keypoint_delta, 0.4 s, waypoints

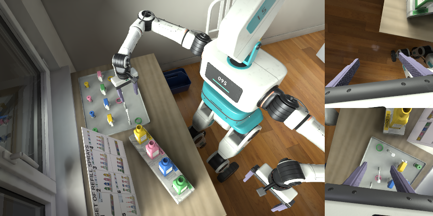R -202 955 729, 0 100 0, -82 0 -58, 76. L 366 915 207, 0 100 0, -60 0 80, 128. Base. Camera 1168, -2 83 56, 100 2 0

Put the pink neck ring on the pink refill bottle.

R428499631503499493494499507 L500500500500500500500499500 B500500500
